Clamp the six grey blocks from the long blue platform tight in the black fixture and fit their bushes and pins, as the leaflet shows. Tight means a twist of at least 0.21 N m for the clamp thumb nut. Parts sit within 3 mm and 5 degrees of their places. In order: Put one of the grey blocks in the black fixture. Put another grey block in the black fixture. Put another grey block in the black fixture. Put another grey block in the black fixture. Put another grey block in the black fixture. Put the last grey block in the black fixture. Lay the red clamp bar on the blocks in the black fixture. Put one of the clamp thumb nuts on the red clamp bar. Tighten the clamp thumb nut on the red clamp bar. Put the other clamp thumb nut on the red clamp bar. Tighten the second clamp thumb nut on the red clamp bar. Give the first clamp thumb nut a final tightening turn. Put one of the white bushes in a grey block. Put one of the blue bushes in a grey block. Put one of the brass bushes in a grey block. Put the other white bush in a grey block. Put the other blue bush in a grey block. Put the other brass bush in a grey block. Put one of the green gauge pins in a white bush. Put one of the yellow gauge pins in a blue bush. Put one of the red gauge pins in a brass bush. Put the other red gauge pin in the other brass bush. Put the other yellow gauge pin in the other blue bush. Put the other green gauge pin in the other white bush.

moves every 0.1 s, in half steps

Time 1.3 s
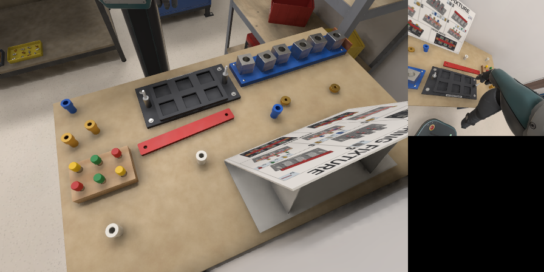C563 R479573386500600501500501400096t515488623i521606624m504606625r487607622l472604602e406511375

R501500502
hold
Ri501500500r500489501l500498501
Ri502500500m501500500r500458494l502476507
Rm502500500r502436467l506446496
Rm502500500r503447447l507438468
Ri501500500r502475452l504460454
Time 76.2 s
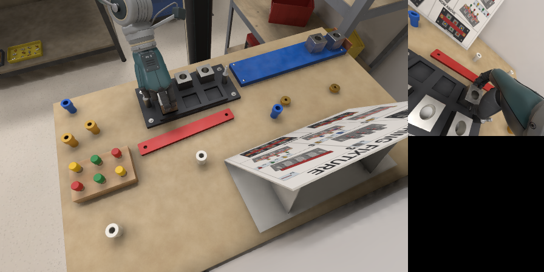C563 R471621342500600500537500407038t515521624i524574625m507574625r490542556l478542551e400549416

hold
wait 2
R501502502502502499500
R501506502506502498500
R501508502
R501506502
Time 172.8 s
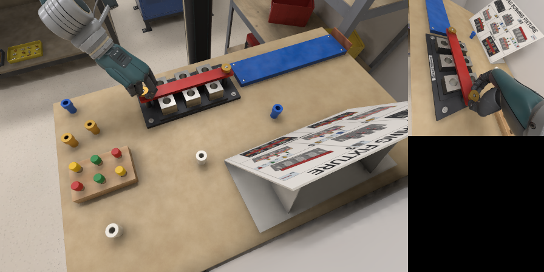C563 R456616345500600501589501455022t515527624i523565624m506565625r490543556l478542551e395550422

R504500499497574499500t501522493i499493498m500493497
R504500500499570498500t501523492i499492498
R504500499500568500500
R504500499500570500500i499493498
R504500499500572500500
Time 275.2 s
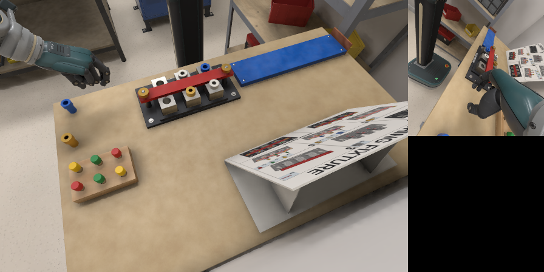C563 R423611348501600501595499532036t515521624i524572625m507573625r490540566l479539559e371545408

R397508472501514502500
R401518472501512502500
R421526479499510503500
R453534489499506503500
R481528495
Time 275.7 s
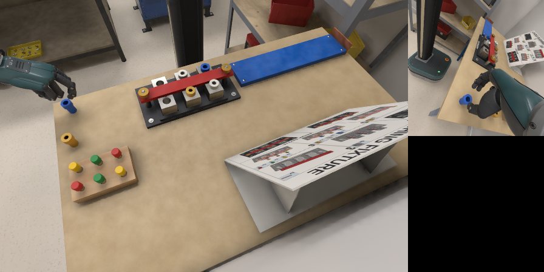C563 R400617341501600500598499521036t515521624i524572625m507573625r490540566l479539559e371544409

R496512500
R501502502
hold
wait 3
R504498500
hold
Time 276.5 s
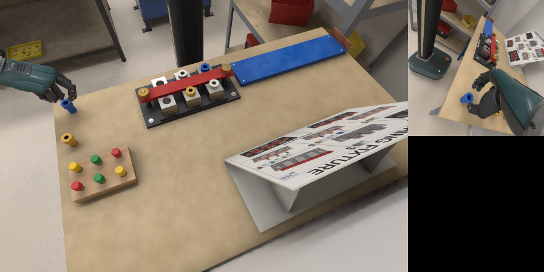C563 R399619341501600500598499522036t515521624i524572625m507573625r490540566l479539560e371544408

hold
hold
R501512502499502498500
R501524502
R501530502
R503528501
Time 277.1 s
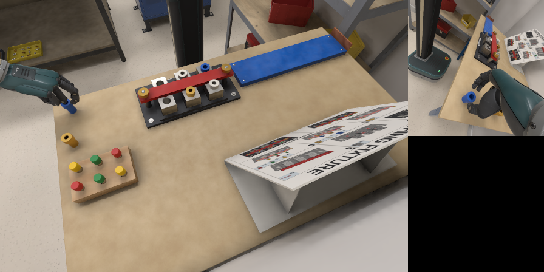C563 R399623341502600500598498521036t515521624i524572625m507573625r490540566l479539560e371545407

R503518501
hold
hold
R501498502
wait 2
Rt500505500i500494500m500495500
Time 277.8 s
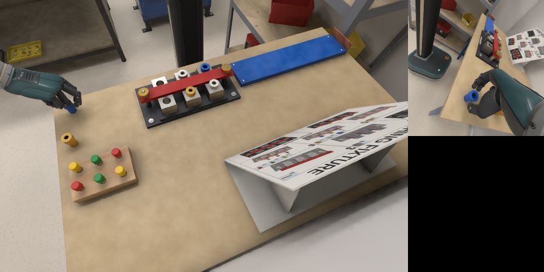C563 R399625341501600500598499521036t515521624i524572625m507573625r490540566l479539559e371545406

Rt500511500i500489500m500489500
Rt500506500i500494500m500494500
Rt501505499i500498499l500500499
Rt501511497i499496498m499498498r500500497l501501498
Rt502516495i499492497m499494497l501500497
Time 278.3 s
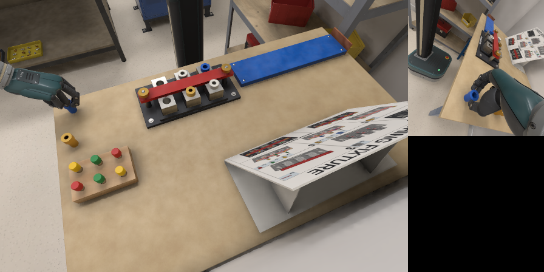C563 R399625341501600500598499521022t515529624i524566625m506566625r490540565l479539559e371545406

R503486501r500500497l501501497
R503466503t501514496i499490498m500494498r500500497
R510440503r500500497l500500498
R522414502r500500497l500500498
R544410502r500500497l500500498e498502516
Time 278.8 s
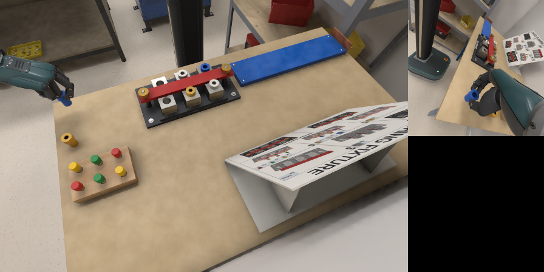C563 R400616341501600500598499521020t515530624i524565625m506565624r490540561l479540555e370544409

R570422503500502500500
R589446502r500501498l500501498
R601472501
R610490500500502500500
R610496502r499501499l500501499
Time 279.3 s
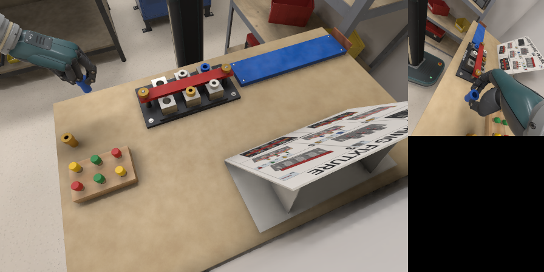C563 R425601341500600500598500519020t515530624i524565625m506565624r490541558l479541552e371545407

R610498502
R611500504
R611500504500502500500i498491497r500501499l500501499
R611502504
R607510503499502498500
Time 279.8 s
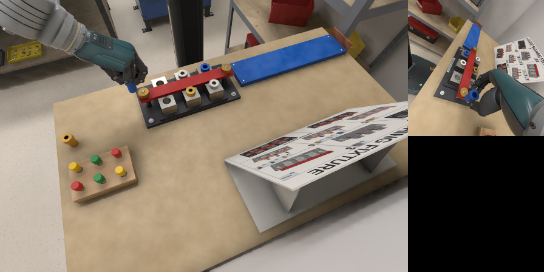C563 R454601342499600501598501518020t515530624i524565625m506565624r490542557l478542551e375548391

R602522503r500501499
R579532503
R545538504
R519530503
hold
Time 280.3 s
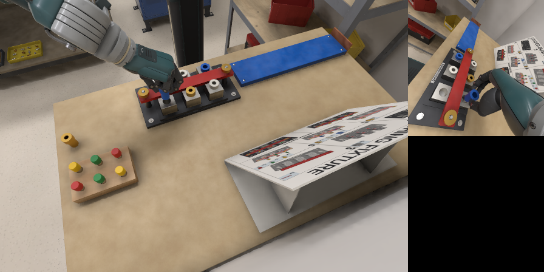C563 R471610342500600501598500518020t515530624i524565625m506565624r490543556l478542551e381552378

R501502502
hold
hold
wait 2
R500498504
hold
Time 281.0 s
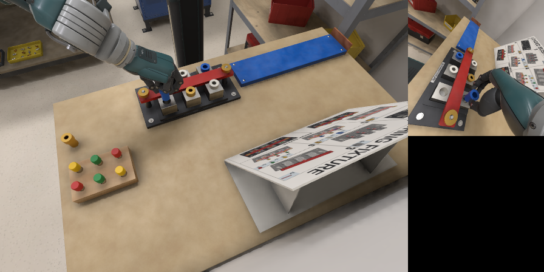C563 R471610342500600500598500518020t515530624i524565625m506565624r490543556l478542551e381552379

hold
hold
R501502502502500499500
R501506502504500499500
R500510500506500498500
R500512500506500498500
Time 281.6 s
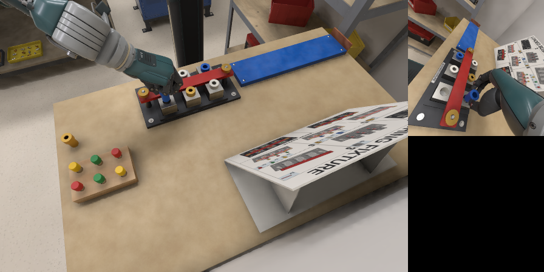C563 R471611342502600504598498518020t515530624i524565625m506565624r490543556l478542551e381553378

R501510502506500500500
R501506502
R501504502500500500500
R503506501
R503506501
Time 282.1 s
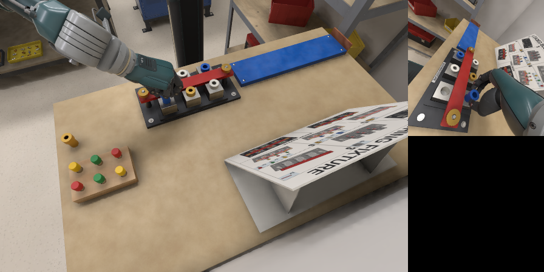C563 R471614341502600506598497518020t515530624i524565625m506565624r490543556l478542551e382553378

R503506501
R501506504
R500508504
R500508504
R501510502
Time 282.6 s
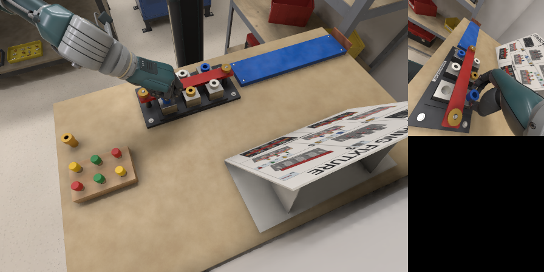C563 R471616342502600506598497518020t515530624i524565625m506565624r490543556l478542551e382554377

R503510501
R501510504
R501508504
R501508504
R501510502
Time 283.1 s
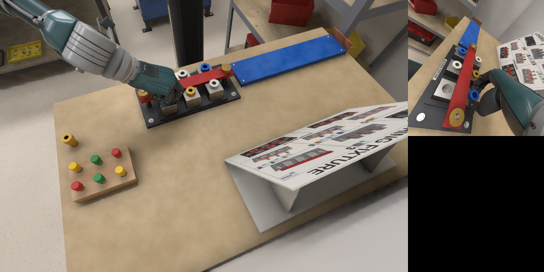C563 R471619342502600506598497518020t515530624i524565625m506565624r490543556l478542551e382554377

R501510502m500495499r500501500
R501508502
hold
R501502504
R501500504
hold
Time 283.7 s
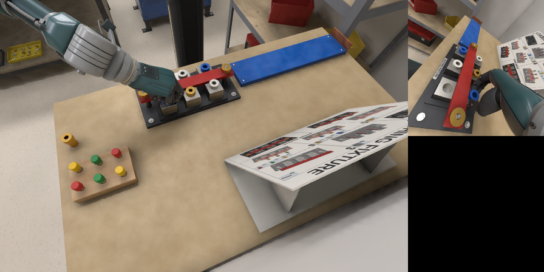C563 R471620342502600505598497518020t515530624i524565625m506565625r490543556l478542551e382555377

hold
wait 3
Rt501508498i499495498m500497499
Rt500501500i500499500m500499500
Rt500499500i500501500m500501500
Rt500498500i500501500m500502500
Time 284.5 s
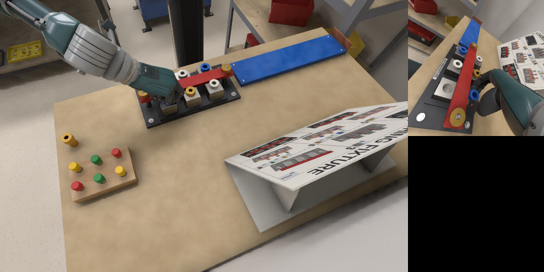C563 R471620342502600505598497518023t514529624i524567625m506566625r490543556l478542551e382555377

Rt500498500i500502500m500502500
Rt500497500i500502500m500503500
Rt500493500i500505500m500505500r500499502l500499501
Rt501492501i500504500r500498506l501498505
Rt501495501m500504501r500499504l501497505
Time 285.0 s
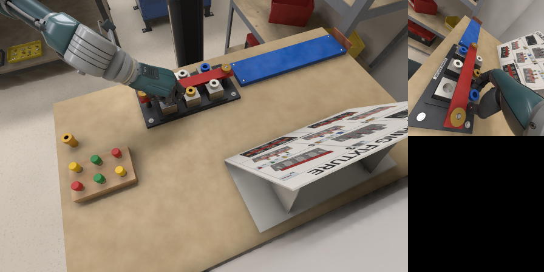C563 R471620342502600506598497518034t515522624i524572625m506571625r490542559l478541554e382555377

Rm500503501r500498506l500499504
R503490503m500503501r500499505l500500503
R503470503l500500503
R490452497m500501500l500500502
R465442488498496501500m500499500r500500501
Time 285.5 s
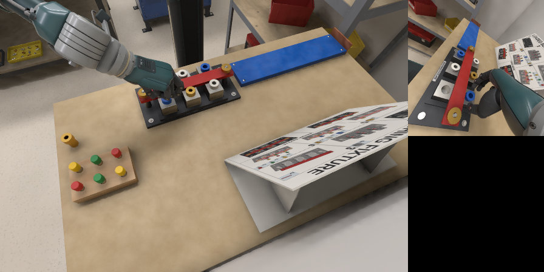C563 R469613341502600505598497518037t515521625i524572625m506574626r490541565l478540558e381554378

R441448476498490501500l501500501
R423468468498488501500
R413484463498486501500
R410494462499484503500l500499501
R410498462499484503500
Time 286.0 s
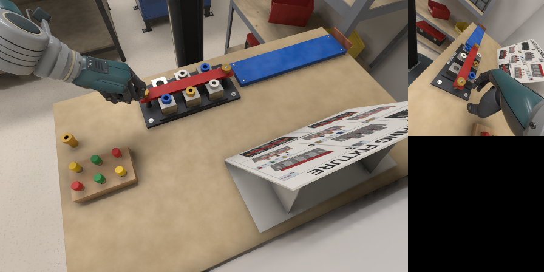C563 R447606331501600504595498531037t515521625i524572625m506573626r490540566l479539559e378550384

R410500462498484501500
R408500463498484501500
R410500462498482501500
R410502462497482503500
R410508462497484503500
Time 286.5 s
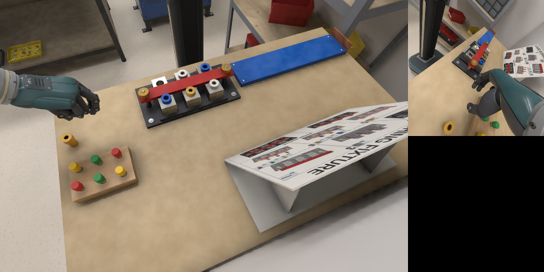C563 R422607320501600501589498545037t515521625i524572625m506573626r490540566l479539560e379551382

R418522466499486503500
R428542470499488503500
R449552479499490503500
R475548491499492503500
R493532498
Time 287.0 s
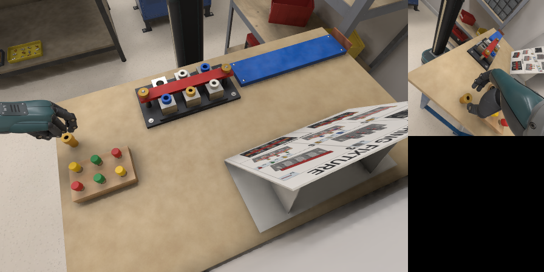C563 R408617313501600501585498553036t515521625i524572625m506573626r490540566l479539560e383555376

R499514503498498501500
hold
hold
hold
R503510503
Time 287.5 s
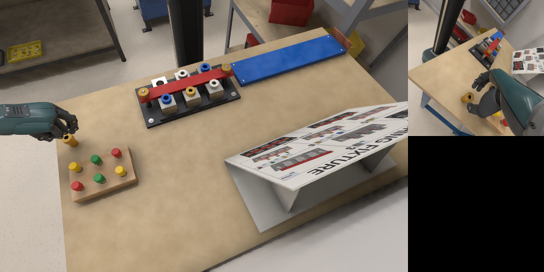C563 R407619313501600500585499553036t515521625i524572625m506573626r490540566l479539560e383555376

R505522502
R503530503e506502489
R501530504
R503516501
R501506504
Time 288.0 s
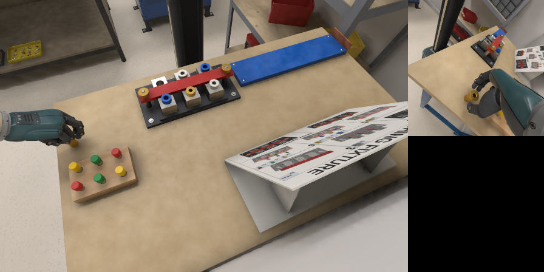C563 R408625313501600500585499553036t515521625i524572625m506573626r490540566l479539560e384556374

hold
hold
Rt500504500i500497500m500496500
Rt500510500i500491500m500491500
Rt500503500i500499500m500499500
Rt500508498i499496499m500496498r500500499l500500499
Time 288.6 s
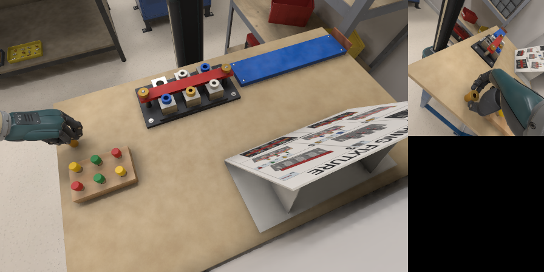C563 R408626313501600500585499553025t515527625i524567626m506567626r490540566l479539560e384556374

Rt500501500i500496500m500495500r500500501
Rt500500499i500495500m500495500l501500500
Rt500501500i500501500m500501500r500500501
Rt501510497i499500499m500500498r500500498l500501499
Rt502517495i499497498m500497497r500500497l500500497
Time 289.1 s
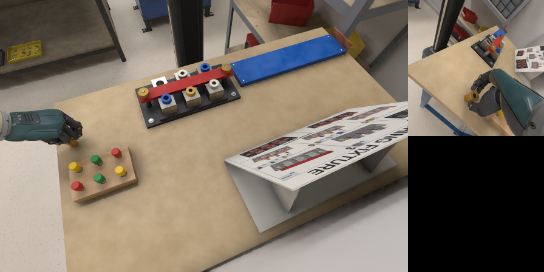C563 R408626313501600500585499553024t515528624i523566625m506566625r490540566l479539559e384556374

Rt501517495i499493498m500494497l501500497
R503494503i499491498m500492498r500500497l501501497
R503474503t501513497r500500497l501501497
R504450505
R513424512r500500497l500500498
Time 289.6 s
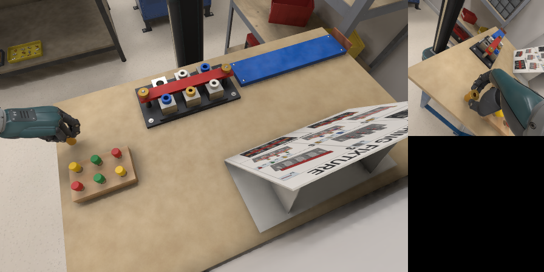C563 R408622313501600500585499553021t515530624i523566625m506566625r490540562l479540555e383555375

R525408520
R544412536t501515496i499493498r500500497l500500498
R561430551
R575458561500498500500
R584480566r499501498l500501499
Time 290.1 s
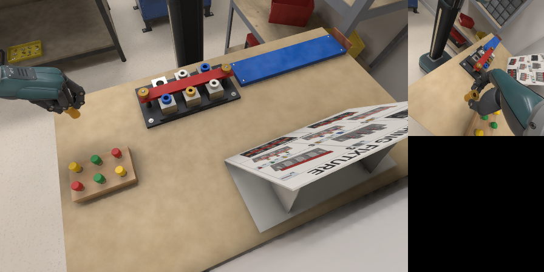C563 R421602324500600500584500554021t516530624i523566625m506566625r491540558l479540552e378550384

R588494566502498499500
R589498568
R587500569
R587500569r500502499l500501499
R589500568
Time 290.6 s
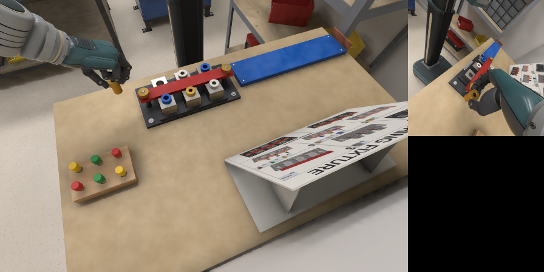C563 R444601342500600500583500555021t516530624i523566625m506566625r490541557l478541551e376548388

R589504568502498499500
R584518566
R575530559
R550536540499500498500
R527536519
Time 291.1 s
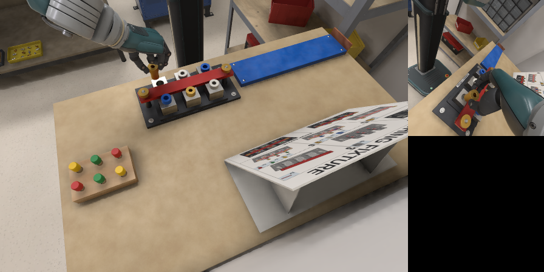C563 R464607357499600501583500556021t516530624i523566625m506566625r490543556l478542551e379551383

R509522507
R504508505
R501500504
hold
hold
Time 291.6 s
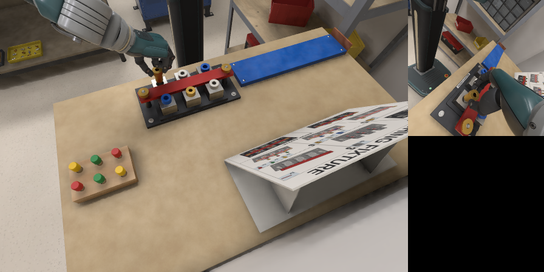C563 R465610358500600501583500556021t516530624i523566625m506566625r490543556l478542551e379551382

R500502500499500498500
R498508501500500496500
R498510501
R498510501499500498500
R501508502499498498500t500514496m500493497
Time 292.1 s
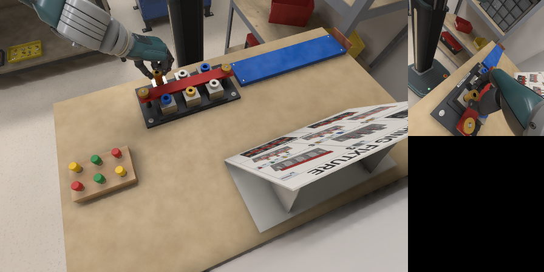C563 R464612357502600501583498556021t516530624i523566625m506566625r490543556l478542551e379551383

R501504504
R503504503
R505504502
R503504501
R501506502
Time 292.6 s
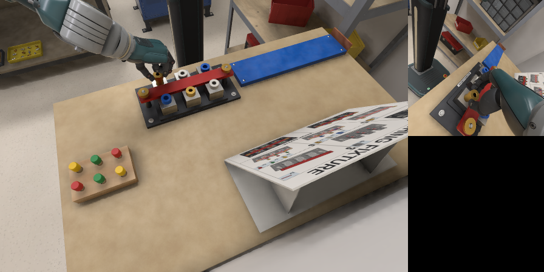C563 R465614357503600501583497556021t515530624i523566625m507566625r490543556l478542551e379552383

R501508504
R501508504
R501508502
R501508502
R501510502
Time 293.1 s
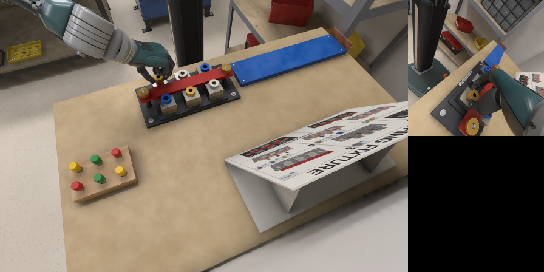C563 R465616357503600501582497556021t515530624i523566625m507566625r490543556l478542551e379552382

R501510504
R503508503
R503508501
R501508502
R501508504
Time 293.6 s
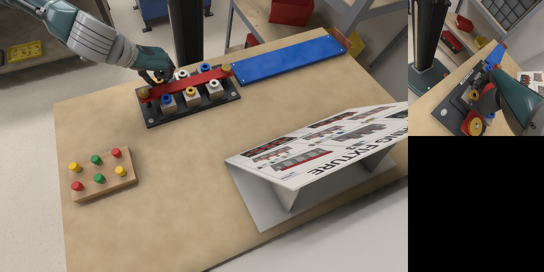C563 R465619357503600501583497556021t515530624i523566625m507565625r490543556l478542551e379553382

R501506504
R501498502
hold
hold
hold
hold
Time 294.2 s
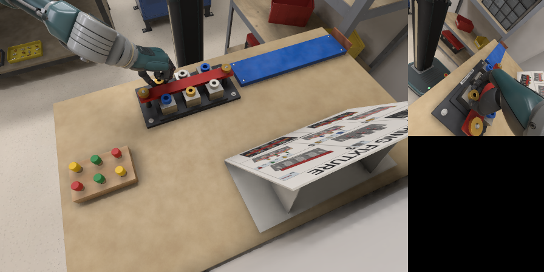C563 R465620357503600501583497556021t515530624i523566625m507566625r490543556l478542551e379553382

hold
R501500504t501512496i500494498m499494497
Rt500505499i500498500m500497499
Rt500499500i500501500m500501500
Rt500499500
Rt500498500i499502500m500502500
Rt500498500i500502500m500502500
Rt500495500i500505500m500505500
Rt500494500r500497503l500499501
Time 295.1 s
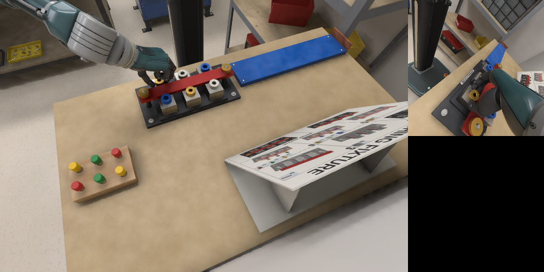C563 R465620357503600501583497556028t515526624i524569625m506569625r490543556l478542551e379553382

Ri500503500r500498506l501498505
Rr500499505l500498504
R503496503r500500503l501498506
R503480503r500500502
R501460502r500500502l501500504
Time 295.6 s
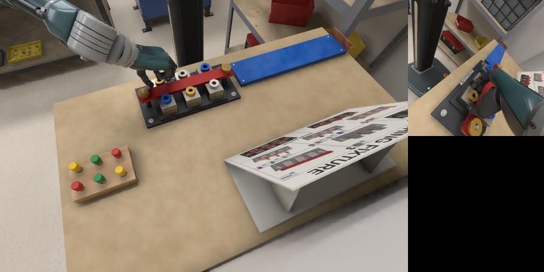C563 R465618357503600501583497556036t515521624i524572625m506572625r490540562l479539557e379553382

R494438491500506500500r500500502l500500502
R487422477500510500500r500500502
R473434453500516500500r500500502l500500501
R461458427501522502500r500500502
R453480413501528502500
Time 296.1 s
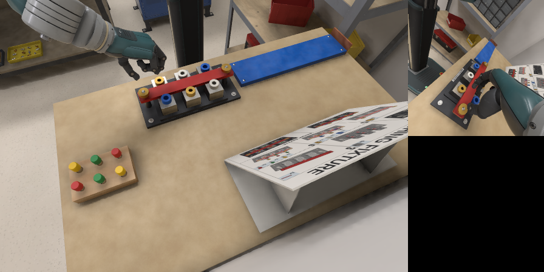C563 R460603350503600501587497548036t515521624i524572625m506572625r490541565l478539559e378549385

R452492409501530502500
R452496411499530503500
R452498411499532503500
R450500412499534503500
R450500410498534501500
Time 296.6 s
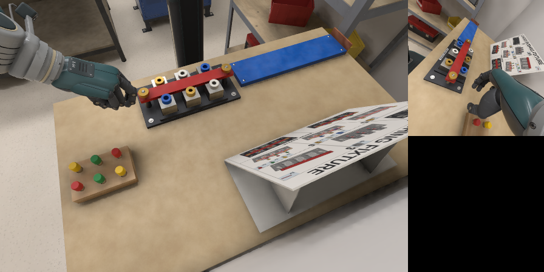C563 R445601322502600501598498518036t515521624i524572625m506572625r490540566l479539560e379551382

R452504411498532501500
R453512413499530503500
R459534424499526503500
R467554438499524503500
R478558461499518503500
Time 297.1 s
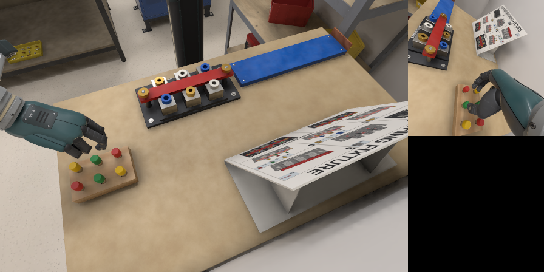C563 R434608300501600501600499491036t515521624i524572625m506572625r490540566l479539560e384555375

R492548484498510501500
R499528498498504501500
hold
hold
hold
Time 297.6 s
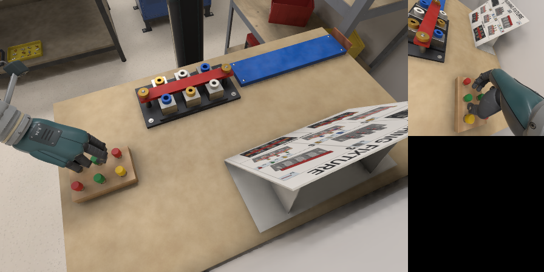C563 R432615297501600501599499487036t515521624i524572625m506572625r490540566l479539560e384557374

R501506504t500501500i500499500m500499500
R501516504498502501500
R501528504t501507499i500497499m500497499r500500499l500500499
R501532504t500504500i500497500m500497500r500500501l501500500e503502497
R501522504t500505500r500500499l500500499
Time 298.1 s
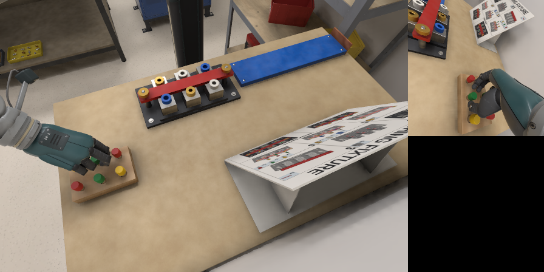C563 R432621297500600500599500486028t515526624i524569625m506569625r490540566l479539559e385558374

Rt500499501i500500501m500500501r500500501l500500501
Rt500502500i500499500m500499500l500499500
Rt500499500l500500501
Rt500502500i500497500m500497500
Rt500504500i500496500m500495500
Ri500496500
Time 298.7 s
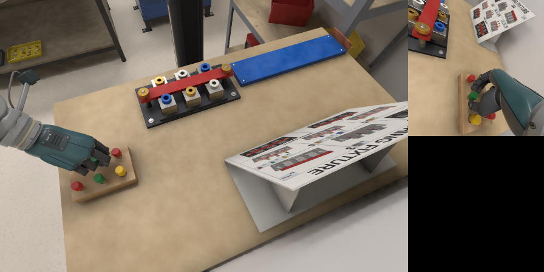C563 R432622297501600500599499486022t515529624i524566625m506565625r490540566l478539560e385557374

Rt500504500i500495500m500495500
Rt500504500i500495500m500495500
Ri500495500m500495500
Rt500499500i500495500m500495500
Rt500502500i500499500m500499500
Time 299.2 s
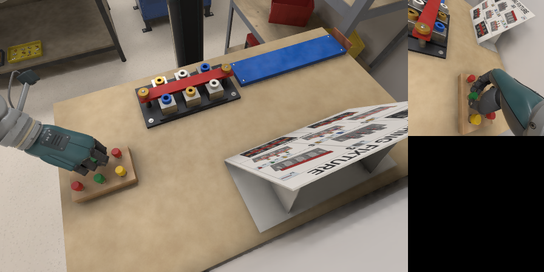C563 R432622297501600500599499486015t515530625i524560626m507560626r490540566l478539560e385557374

Rt500509498i499498499m500497499r500500499l501500498
Rt501517495i499496498m499496497r500500497l501500497
R501496502t502519493i499493497m499493496
R501478502t501517494i499492497m499492496r500500497l501500497
R503454503i499491497m500490496r500500497
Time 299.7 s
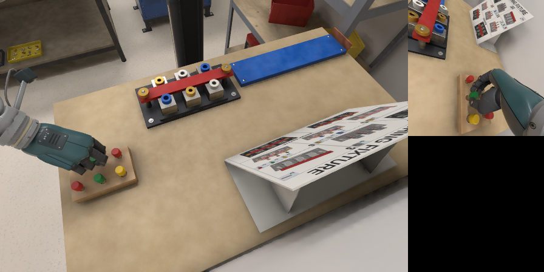C563 R432619297501600500599499486011t516534624i524560625m506561625r490540563l479539557e384557374

R504428505l501500497
R511414511r500500497
R536430531500498500500
R564456552500496500500r500501497l500500498
R579478564500494500500
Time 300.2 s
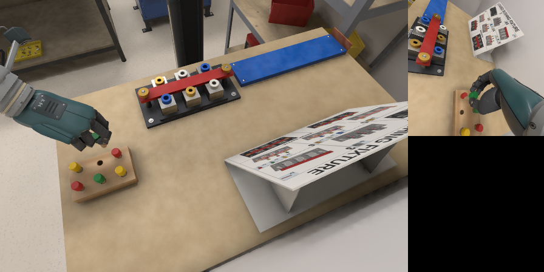C563 R442603305500600500599500488011t516534624i524560625m506561625r490541559l479539553e382553377

R581490565500494500500
R581498565502494499500r499501498l500501499
R582500567502494499500
R582500567499494498500
R582498567499494498500r500501499l500501499
